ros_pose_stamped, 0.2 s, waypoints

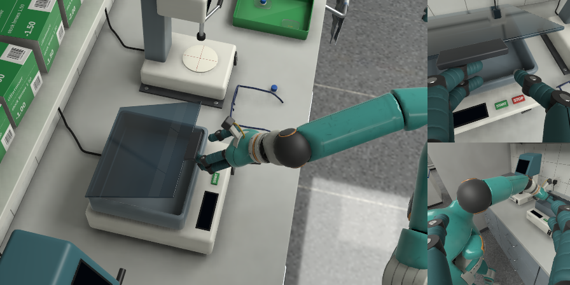R 342 -94 496, -30 93 -22, 95 29 -8, 126, tips 0 -75 146, 12 74 147, -12 74 147. L 502 375 228, 68 34 -65, 44 -90 0, 40, tips 0 29 146, 12 -28 147, -12 -28 146. Camera -11 750 1229, 43 -33 -84, -54 -84 5
right_pose: {position: {x: 0.3420, y: -0.0936, z: 0.4960}, orientation: {x: -0.485, y: -0.611, z: -0.345, w: 0.522}}
right_gripper: {position: 0.1261}
right_thumb: {thumb_x: 0.0000, thumb_y: -0.0749, thumb_z: 0.1456}
right_index: {index_x: 0.0115, index_y: 0.0736, index_z: 0.1467}
right_middle: {middle_x: -0.0115, middle_y: 0.0736, middle_z: 0.1467}
left_pose: {position: {x: 0.5025, y: 0.3745, z: 0.2276}, orientation: {x: -0.884, y: -0.203, z: -0.409, w: 0.096}}
left_gripper: {position: 0.0401}
left_thumb: {thumb_x: 0.0000, thumb_y: 0.0289, thumb_z: 0.1456}
left_index: {index_x: 0.0115, index_y: -0.0284, index_z: 0.1471}
left_middle: {middle_x: -0.0115, middle_y: -0.0282, middle_z: 0.1465}

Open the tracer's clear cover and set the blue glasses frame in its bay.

right_pose: {position: {x: 0.3423, y: -0.0934, z: 0.4958}, orientation: {x: -0.485, y: -0.611, z: -0.345, w: 0.522}}
left_pose: {position: {x: 0.5437, y: 0.4142, z: 0.3023}, orientation: {x: -0.874, y: -0.203, z: -0.429, w: 0.099}}
left_gripper: {position: 0.0405}
left_thumb: {thumb_x: 0.0000, thumb_y: 0.0295, thumb_z: 0.1458}
left_index: {index_x: 0.0115, index_y: -0.0295, index_z: 0.1473}
left_middle: {middle_x: -0.0115, middle_y: -0.0283, middle_z: 0.1466}
